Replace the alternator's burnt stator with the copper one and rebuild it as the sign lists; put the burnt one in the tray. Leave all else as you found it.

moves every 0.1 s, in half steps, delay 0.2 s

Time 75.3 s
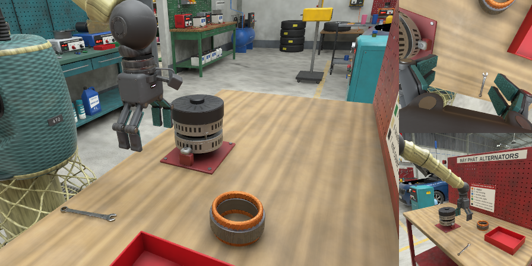C525 R464566388500600500458500409112e370449436

hold
R500496500
R500490500e500490500
R500480500e500478500
R499470501e500468500
R500460503e500462500
R501452501e499458501
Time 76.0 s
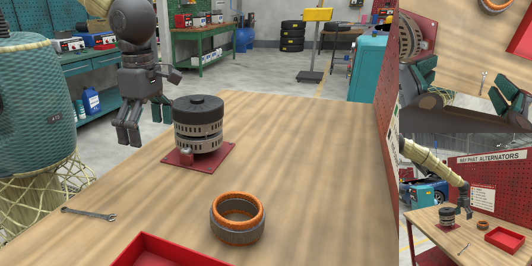C525 R464563388500600500458500409112e370447436

R500448500e496456501
R500452500e497458500
R500458500e500460500
R500460500e500460500
R500462500e500460500
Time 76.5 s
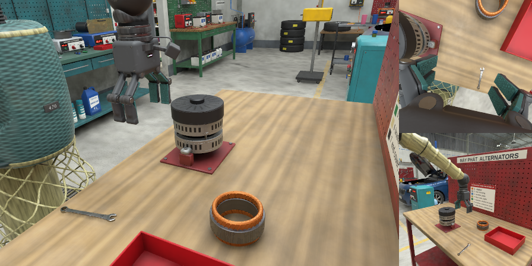C525 R464549388500600500458500409112e370434436

R499460501e500460500
R499460501e500460500
R500462500e500460500
R500460500e500460500
R501460501e500460500
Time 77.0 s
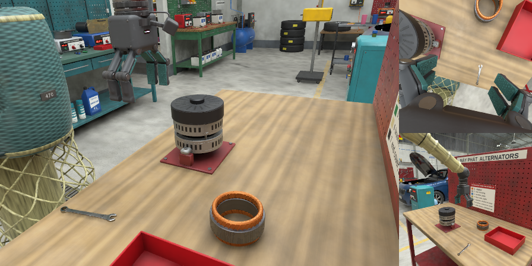C525 R464539388500600500458500409112e370425436

R501458501e500460500
R500460500e500460500
R500460500e500460500
R499460501e500460500
R499460501e500460500
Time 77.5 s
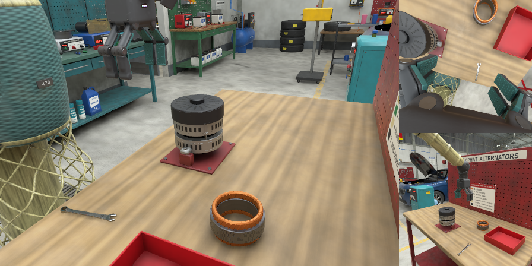C525 R464527388500600500458500409112e370412436

R500462500e500460500
R500460500e501460499
R500460500e500460500
R500460500e500460500
R501462501e501460501
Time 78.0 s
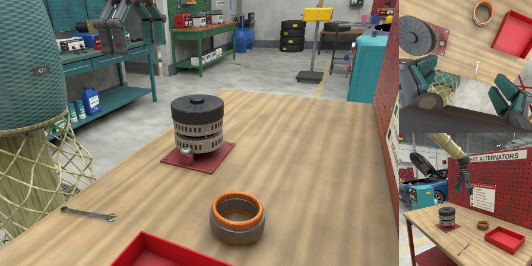C525 R464516388500600500458500409112e370401436

R501468501e504460499
R499476501e504468499
R499488501e501484499
hold
hold
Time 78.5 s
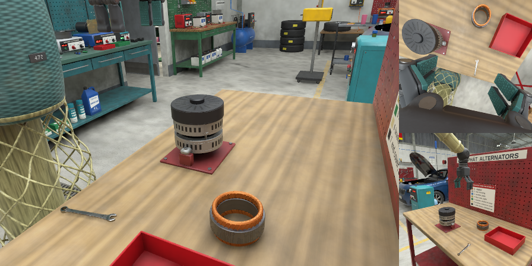C525 R464509388500600500458500409112e370392436

hold
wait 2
Re488496472
Re478494442
Re473496430
Re472500428
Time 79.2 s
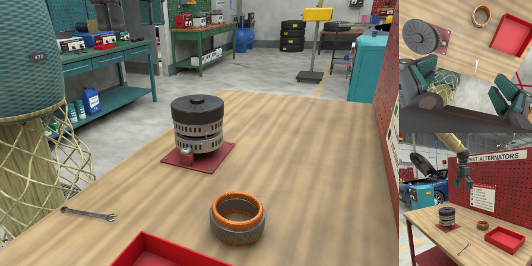C525 R464509388500600500458500409112e369392433

R500500500e473504427
Re473508427
R500498500e475510428
Re477512428
Re477516428
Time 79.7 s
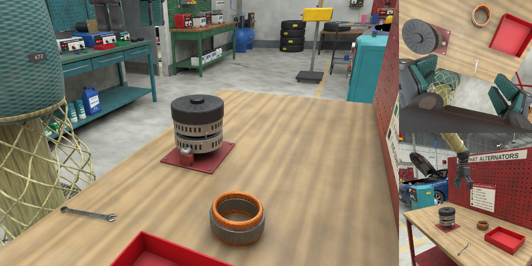C525 R464509388500600500458500409112e361393411

Re479520427
Re482524427
Re482528427
Re483532428
Re485536430
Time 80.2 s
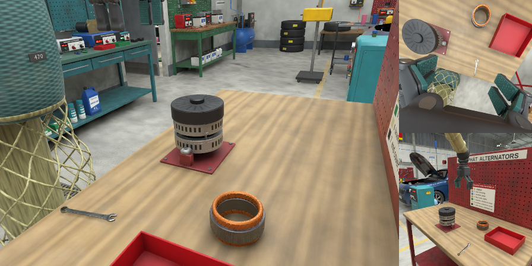C525 R464509388500600500458500409112e357397395

R500500500e486538431
Re489542431
Re490544432
Re492548434
Re495552436
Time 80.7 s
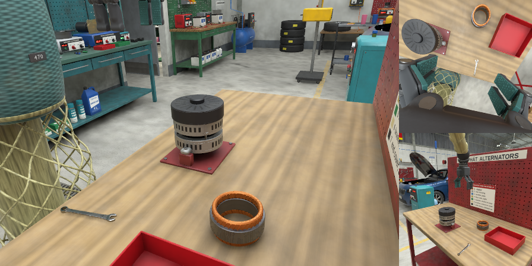C525 R464509388500600500458500409112e352409373

Re495554439
Re498556442
Re500558445
Re502560446
Re502558452
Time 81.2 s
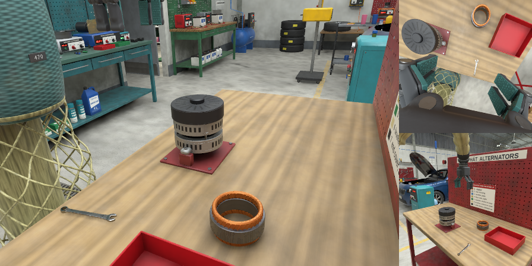C525 R464509388500600500458500409112e351421360

R497498511496500490500e488532469
R496494524488500478500e470496491
R494488538484500468500e460476504
R492486543484500465500e458470506
R494488538484500465500e461470509
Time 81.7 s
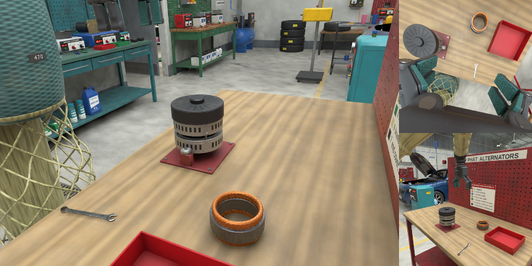C525 R463508392514599493458500409112e346429350

R495490534484500465500e465468513
R494490535484500465500e469468518
R494486538484500465500e473468519
R495486537485500466500
R496490530487500471500
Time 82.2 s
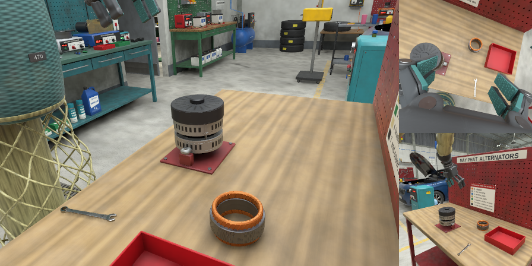C525 R462505401542588480457500409112e339422353

R498496520493500482500
hold
hold
R500500500
hold
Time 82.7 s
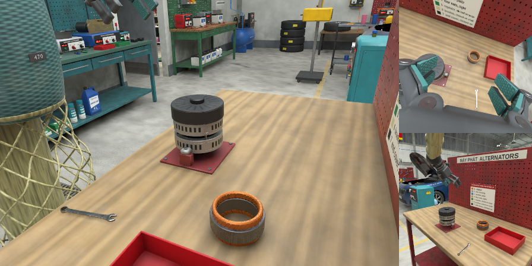C525 R461504406557578473457500410112e336416358

hold
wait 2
B500500507
B501500522
R503500503 B502500539
R506502506497498500500 B503500553
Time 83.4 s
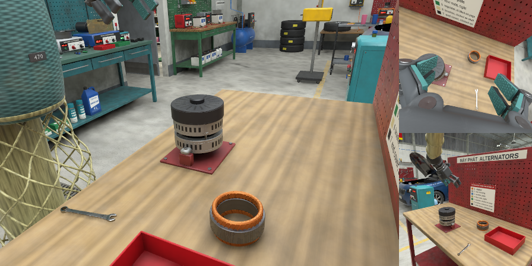C525 R462504408557578475459501409112e340416358

B503500562
R501498504500500500500 B503500565
B503500564
B503500556
B503500544
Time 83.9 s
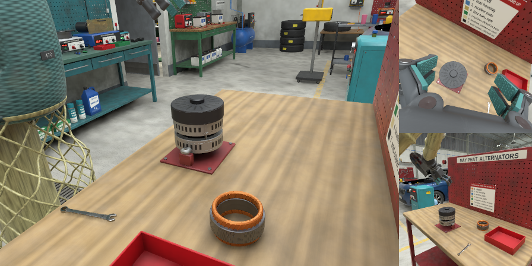C525 R480504438561578486477500403112e367416365

R499500499 B502500529
R497500497 B501500512
R494498494
hold
R500500500
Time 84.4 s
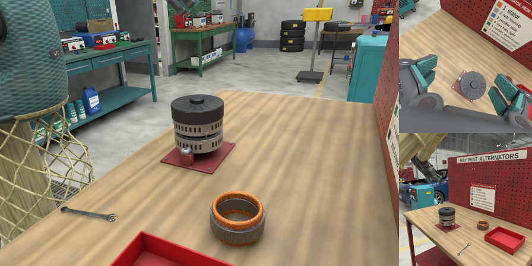C525 R489504461563578494491500400112e387416373

hold
hold
hold
R499502499500498500460
R500512494500488506460
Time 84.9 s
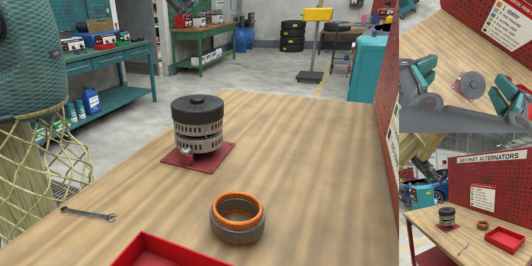C525 R488504461563578494491500400112e387416373

R500526486500476514460
R499542472499462524466
R498554465496450530500e507574432
R499560463494444533500e517582439
R499562463491442533500e525574454
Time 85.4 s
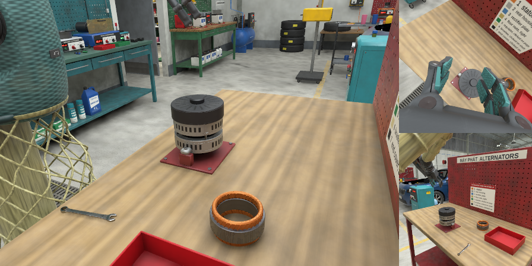C525 R488510456552585506513500401058e387427362

R498560465486442531500e531564471
R496564460481436531500e541556487
R495570456475432532500e548546502
R498570456474434527500
R499564460474440522500
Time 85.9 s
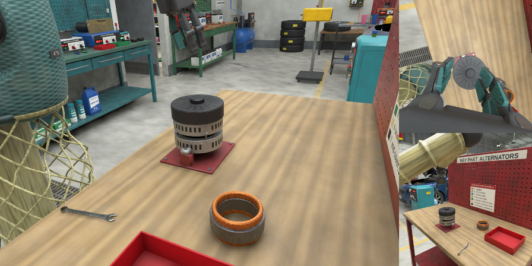C525 R487526447521597515559500419058e394442355

R498548473479458513500
R497534486487478507500
R499518496494492503500
hold
hold
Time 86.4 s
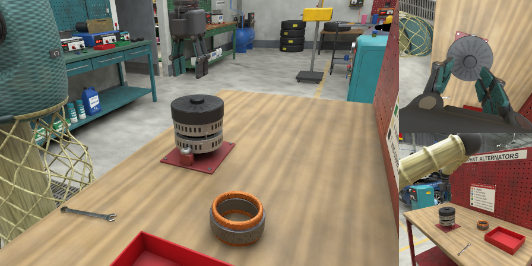C525 R487542437499600501589501454058e404447359

hold
hold
hold
hold
hold
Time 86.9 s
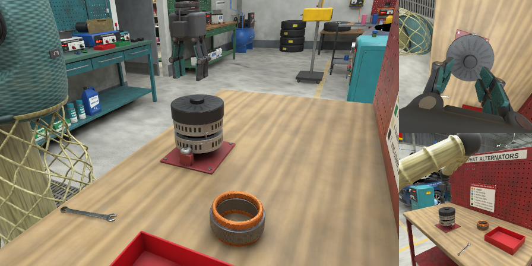C525 R487542437500600500589501454058e404447359

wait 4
R500498503
hold
hold
hold
R504516501499498499494e508512500
R511534503
R517556505
R517566505
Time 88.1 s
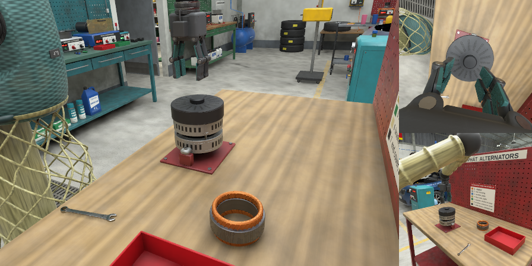C525 R487544438500600500589500454052e406449359

R510558504e523526505
R501542501
R499530499
R497522500
R499512501
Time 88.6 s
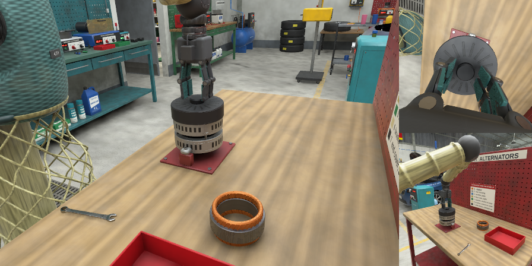C525 R491557438500600500589500454052e411453361

hold
R501506501500500500473
hold
hold
hold
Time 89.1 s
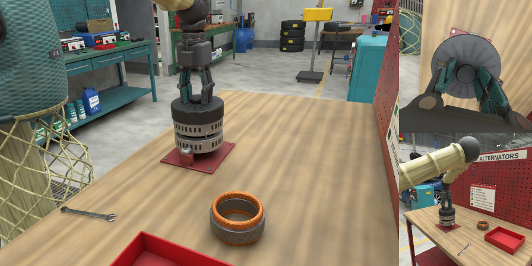C525 R490559438500600500589500455041e412454361

hold
hold
R499496501
R499482501
R497460503e490486499
R500438506e489478500
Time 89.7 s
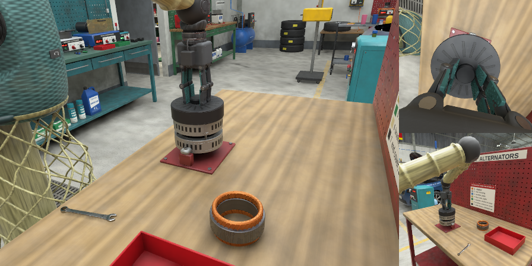C525 R491559438500600500589500455039e411454361

R503438520e497476511
R509450539e510476527
R521472568e533480546
R526494591e554486566
R527508604e564494575
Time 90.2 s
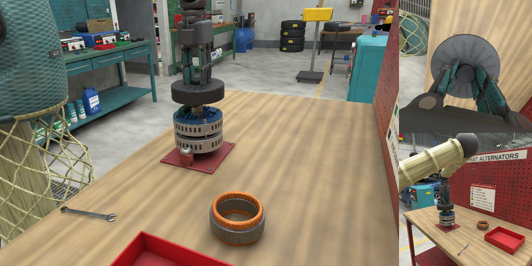C525 R492546444500600500589500454039e410449363

R529512606e562498580
R527518604e559504580
R529522603e557510580
R527540596e558518578
R523558589e556528574
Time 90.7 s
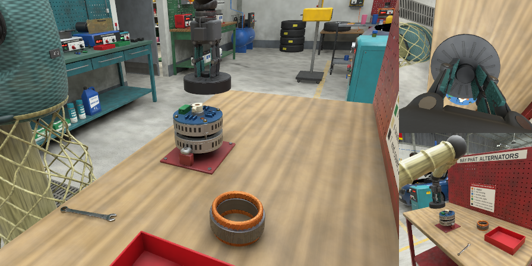C525 R500549471500600500589500454039e426447384

R520572580e552538570
R521580573e549544567
R521582570e546546567
R520582569e544550567
R518582568e541554567
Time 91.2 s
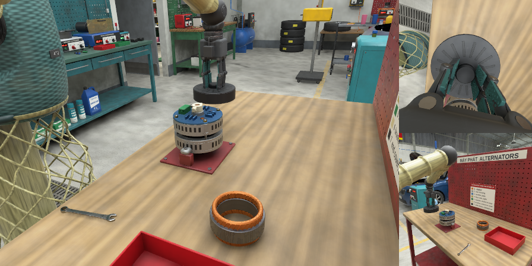C525 R506566494499600500589500454039e441455404

R518580562e535554562
R512572542e526546545
R506558520e516536524
R501540504e509522511
R500528500e504516504
